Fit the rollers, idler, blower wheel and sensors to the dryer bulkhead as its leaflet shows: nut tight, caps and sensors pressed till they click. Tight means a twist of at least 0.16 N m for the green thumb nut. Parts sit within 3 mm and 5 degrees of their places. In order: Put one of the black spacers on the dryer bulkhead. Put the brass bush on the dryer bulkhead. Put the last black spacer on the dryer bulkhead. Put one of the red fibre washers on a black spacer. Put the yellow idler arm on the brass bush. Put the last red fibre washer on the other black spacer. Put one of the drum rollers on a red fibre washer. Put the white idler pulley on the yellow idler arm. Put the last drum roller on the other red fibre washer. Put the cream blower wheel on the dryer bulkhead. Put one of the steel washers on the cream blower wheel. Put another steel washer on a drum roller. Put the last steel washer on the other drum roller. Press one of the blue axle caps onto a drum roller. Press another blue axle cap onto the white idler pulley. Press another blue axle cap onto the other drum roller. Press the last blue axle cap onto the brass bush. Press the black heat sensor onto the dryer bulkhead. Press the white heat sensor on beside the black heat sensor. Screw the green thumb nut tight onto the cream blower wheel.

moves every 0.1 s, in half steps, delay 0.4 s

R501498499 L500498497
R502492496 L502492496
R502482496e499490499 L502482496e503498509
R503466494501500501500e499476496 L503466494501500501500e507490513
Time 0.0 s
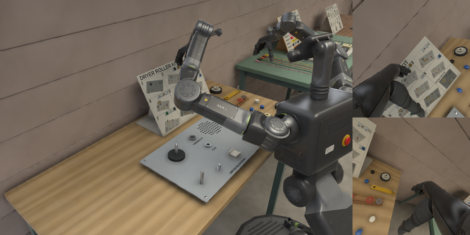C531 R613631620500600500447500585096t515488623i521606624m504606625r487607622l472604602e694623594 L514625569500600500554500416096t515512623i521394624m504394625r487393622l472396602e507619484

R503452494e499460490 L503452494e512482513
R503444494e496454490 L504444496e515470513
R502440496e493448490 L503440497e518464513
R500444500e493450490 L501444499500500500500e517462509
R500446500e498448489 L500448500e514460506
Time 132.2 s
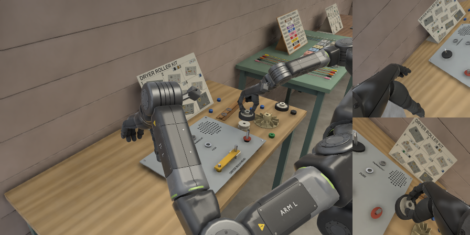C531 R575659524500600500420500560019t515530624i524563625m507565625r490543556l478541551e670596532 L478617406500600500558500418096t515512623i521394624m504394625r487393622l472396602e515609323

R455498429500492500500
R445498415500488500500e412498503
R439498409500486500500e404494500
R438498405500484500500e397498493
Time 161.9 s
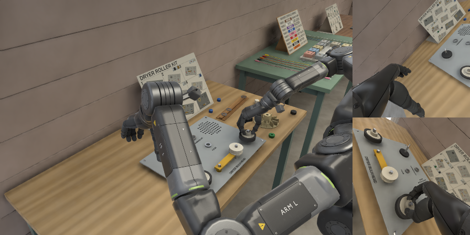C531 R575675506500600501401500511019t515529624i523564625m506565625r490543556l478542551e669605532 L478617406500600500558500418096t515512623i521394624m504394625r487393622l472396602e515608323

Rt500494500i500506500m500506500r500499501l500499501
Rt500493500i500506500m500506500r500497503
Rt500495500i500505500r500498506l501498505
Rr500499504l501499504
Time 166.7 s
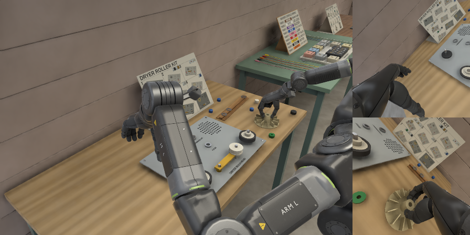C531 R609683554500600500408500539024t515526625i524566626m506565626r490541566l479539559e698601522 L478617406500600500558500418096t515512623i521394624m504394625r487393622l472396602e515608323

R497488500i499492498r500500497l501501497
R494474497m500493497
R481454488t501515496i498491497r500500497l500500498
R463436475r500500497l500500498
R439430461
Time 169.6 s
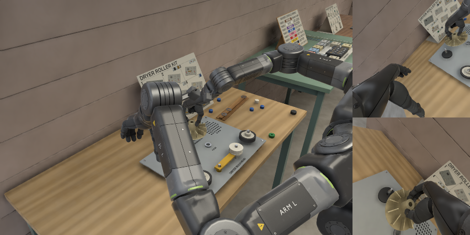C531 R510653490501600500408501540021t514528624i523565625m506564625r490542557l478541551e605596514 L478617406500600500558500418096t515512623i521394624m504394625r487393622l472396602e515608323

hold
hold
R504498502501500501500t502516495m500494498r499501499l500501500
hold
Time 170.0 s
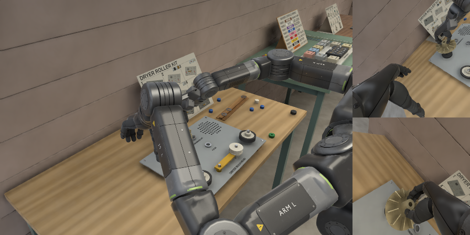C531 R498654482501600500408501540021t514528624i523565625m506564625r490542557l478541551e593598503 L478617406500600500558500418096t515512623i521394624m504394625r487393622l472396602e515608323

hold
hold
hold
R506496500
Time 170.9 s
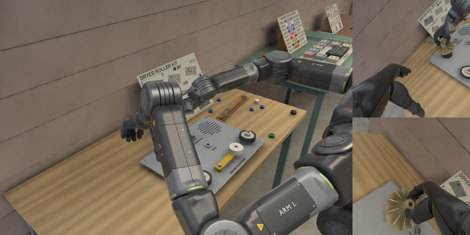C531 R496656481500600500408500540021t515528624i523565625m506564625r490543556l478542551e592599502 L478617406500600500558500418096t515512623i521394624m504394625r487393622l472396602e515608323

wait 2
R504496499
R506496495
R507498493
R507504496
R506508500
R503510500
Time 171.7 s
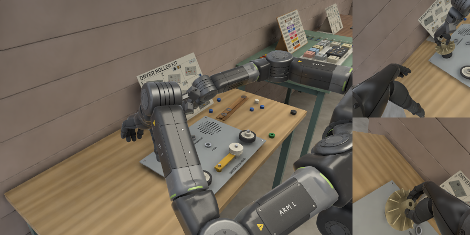C531 R496656481500600500408500540021t515528624i523565625m506564625r490543556l478542551e593599502 L478617406500600500558500418096t515512623i521394624m504394625r487393622l472396602e515608323

R503508500
R503508500
R503508500
R503508500
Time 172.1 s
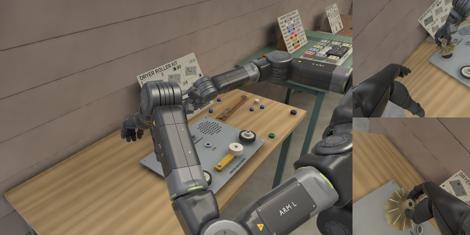C531 R497657480500600500408500540021t515528624i523565625m506564625r490543556l478542551e593599502 L478617406500600500558500418096t515512623i521394624m504394625r487393622l472396602e515608323

R503508500
R503508500
R503508500
R503508500
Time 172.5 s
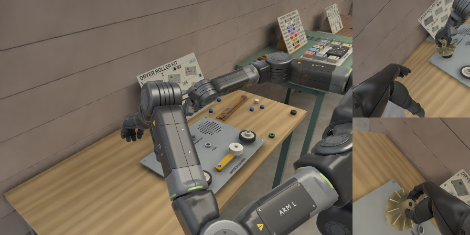C531 R497660480500600500408500540021t515528624i523565625m506564625r490543556l478542551e593600502 L478617406500600500558500418096t515512623i521394624m504394625r487393622l472396602e515608323

R504508502
R503508500
R503506500
hold
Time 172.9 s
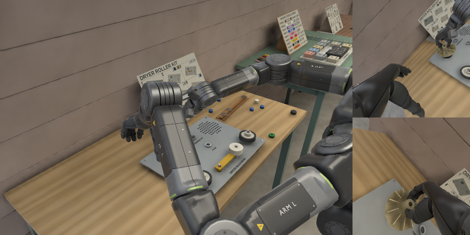C531 R497662480500600500408500540021t515528624i523565625m506564625r490543556l478542551e592602502 L478617406500600500558500418096t515512623i521394624m504394625r487393622l472396602e515608323

hold
hold
R503502500
R503508500
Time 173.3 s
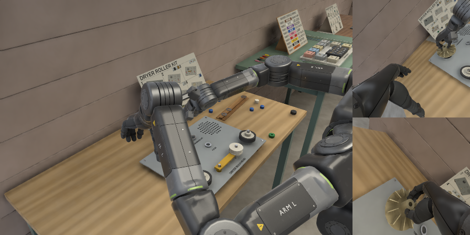C531 R497664480500600500408500540021t515528624i523565625m506564625r490543556l478542551e592603502 L478617406500600500558500418096t515512623i521394624m504394625r487393622l472396602e515608323

R503516500t501515496i499490497
R504520499
R504524499
R503524500e497510494
R503522500e497508494
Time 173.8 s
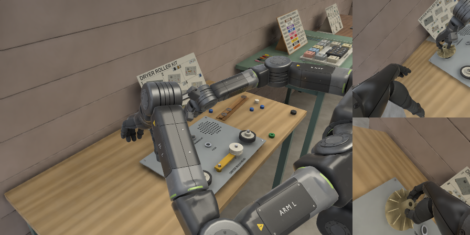C531 R497665480500600500408500540021t515528624i523565625m506564625r490543556l478542551e592604502 L478617406500600500558500418096t515512623i521394624m504394625r487393622l472396602e515608323

R503520500e497508494
R503512500
R503508500t502512497i499493498m500495499
R503502500t501504499i500498499m500498499
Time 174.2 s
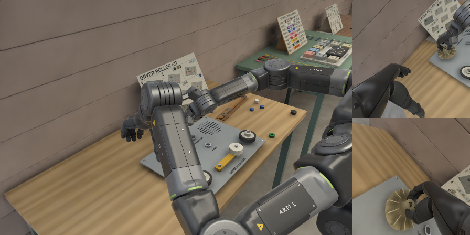C531 R497670480500600500408500540021t514528624i524565625m506564625r490543556l478542551e592606501 L478617406500600500558500418096t515512623i521394624m504394625r487393622l472396602e515608323

Rt500499500i500501500m500501500
R503498500t500499500i500501500
Rt500498500i500502500m500502500
Rt500498500i500502500m500502500
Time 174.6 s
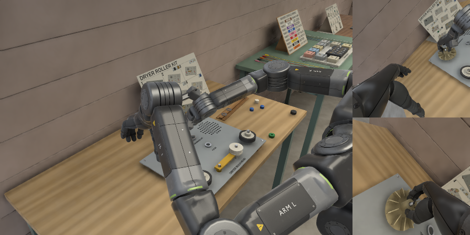C531 R497673480500600500408500540021t514528624i524565625m506564625r490543556l478542551e592608500 L478617406500600500558500418096t515512623i521394624m504394625r487393622l472396602e515608323

Rt500495500i500506500m500507500r500499501l500499501
Rt501494500m500507500r500499502l500500503
Rr500498506l500499504
Ri499502500r500499504l501498506
R507492504t500498500i499502500m500502500r501497504
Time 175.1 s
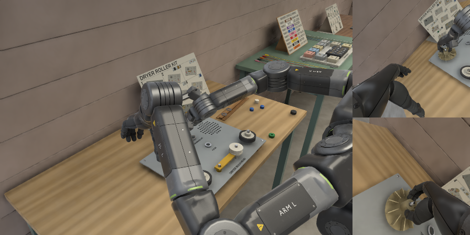C531 R497674480500600500408500540027t514525624i524568625m506567625r490543556l478542551e592608500 L478617406500600500558500418096t515512623i521394624m504394625r487393622l472396602e515608323

R512480513t500499500r501498503l501500502
R527474535499502501500i500501500r500499503l500500502
R546476561499504501500l500500501
R563486584500506500500e560484564
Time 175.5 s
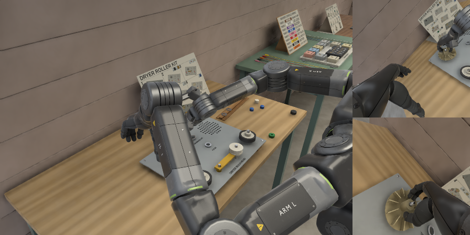C531 R497674480500600500408500540038t515520624i524573625m506573625r490541561l478540557e592608500 L478617406500600500558500418096t515512623i521394624m504394625r487393622l472396602e515608323

R571492595500506500500r500501501l501499501e566486564
R573500598499508499500r500501501e570492560
R573506598499508499500r500501501e578498556
R575510600499508499500e575498550
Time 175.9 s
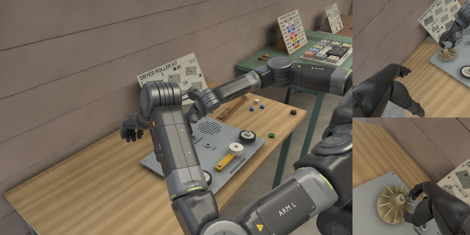C531 R501670486500600500409500541040t515519624i523574625m506575625r490539564l478540559e597606506 L478617406500600500558500418096t515512623i521394624m504394625r487393622l472396602e515608323

R573508598500508500500
R573510598500508500500
R575508600500508500500
R575510600500508500500e574498529
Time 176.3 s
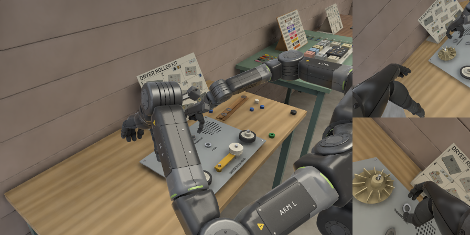C531 R516670507500600500411500546040t515519624i523575625m506575625r490540566l479539560e611604519 L478617406500600500558500418096t515512623i521394624m504394625r487393622l472396602e515608323

R575508600500508500500e573496525
R572508600500508500500e567496519
R575510600500508500500e565500516
R575512600500508500500e559500513
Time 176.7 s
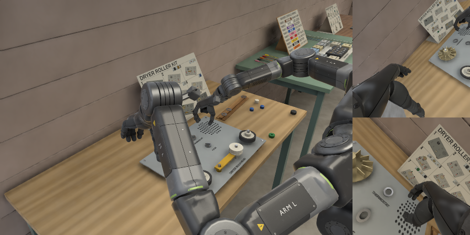C531 R530673526500600500414500551040t515519624i523575625m506575625r490540566l479539560e626605527 L478617406500600500558500418096t515512623i521394624m504394625r487393622l472396602e515609323

R575514600500508500500
R568512593500506500500
R560514581500504500500
R548518562500504500500
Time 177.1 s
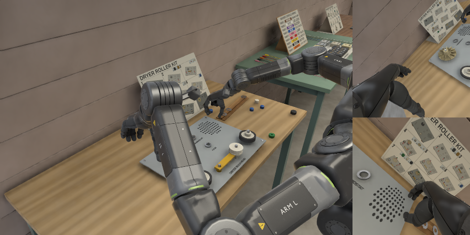C531 R542674543500600500416500554040t515519624i523575625m506575625r490540566l479539560e639604531 L478617406500600500558500418096t515512623i521394624m504394625r487393622l472396602e516608323

R534520542
R519516523
hold
hold
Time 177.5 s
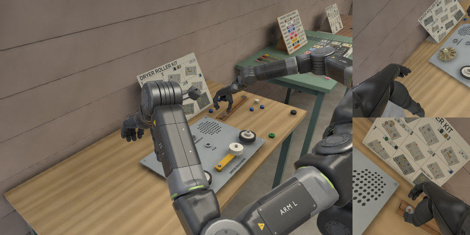C531 R556678563500600499419500558040t515519624i523575625m506575625r490540566l479539560e649605533 L478617406500600500558500418096t515512623i521394624m504394625r487393622l472396602e515609323

R501498499
hold
hold
R503506500
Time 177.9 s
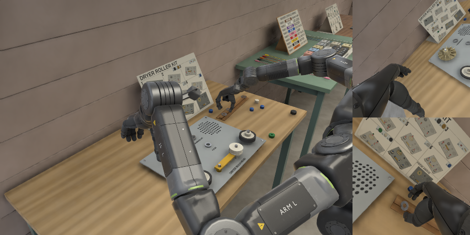C531 R559681567500600499419500559040t515519624i523575625m506575625r490540566l479539560e651607533 L478617406500600500558500418096t515512623i521394624m504394625r487393622l472396602e515609323

R501514499
R500524500
R500530500503500500500t500502500i500498500m500497500e484508498
R500528500t500505500i500496500m500495500e489508497
R501520499i500496500m500495500
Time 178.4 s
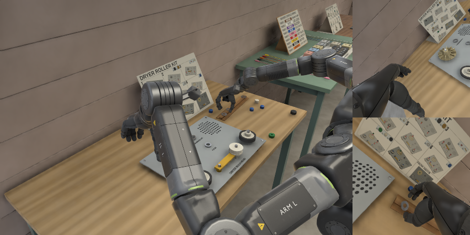C531 R559682567500600499419500559040t515519624i523575625m506575625r490540566l479539560e650607533 L478617406500600500558500418096t515512623i521394624m504394625r487393622l472396602e515609323

R501510499t500504500i500496500m500495500
Rt500503500i500496500m500495500
Rt500503500i500496500m500495500
Rt500503500i500496500m500495500
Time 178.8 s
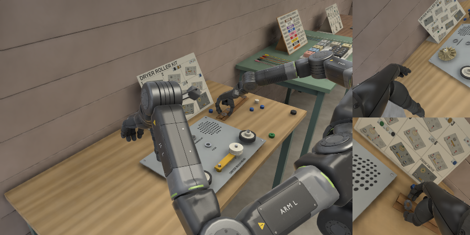C531 R559687568500600500419500559034t515522624i523572625m506571625r490540566l479539560e648609532 L478617406500600500558500418096t515512623i521394624m504394625r487393622l472396602e516608323

Rt500504500i500496500m500495500
Rt500499500i500496500m501500500
Rt500503499i500499499m500498499
Rt501510498i500497499m500496498r500500498l500500498
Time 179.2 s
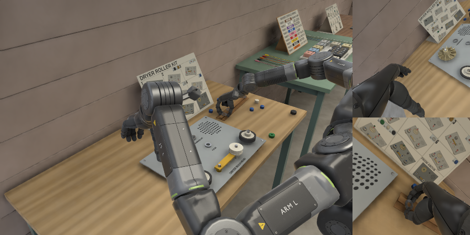C531 R559688567500600501419500559026t515525624i523568625m506566625r490540566l479539560e648610532 L478617406500600500558500418096t515512623i521394624m504394625r487393622l472396602e516608323

Rt502517496i499495498m499492497r500500497
Rt502517495i499493498l501500497
Ri499491498m500491497r500500497
R501498499t501515496r500500497l501501497
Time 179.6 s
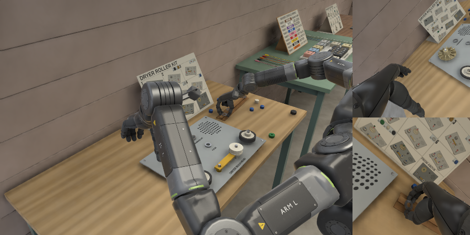C531 R559688567500600501419500559024t515526624i524565625m506564625r490540566l479539560e648610532 L478617406500600500558500418096t515512623i521394624m504394625r487393622l472396602e516608323

Ri498490497
Rr500500497l500500498
Rl500500498
Rt501516495i499492498m499493497r500501497l500500498
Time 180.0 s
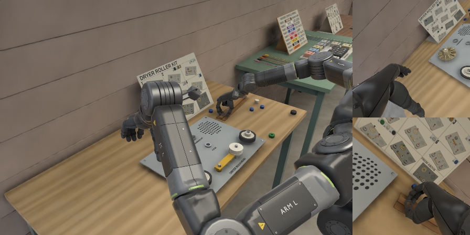C531 R559688567500600501419500559020t515529624i524566625m506563625r490540562l479539557e648610532 L478617406500600500558500418096t515512623i521394624m504394625r487393622l472396602e516608323

hold
R501492499l500501498
R501482499
R496472493r499501499
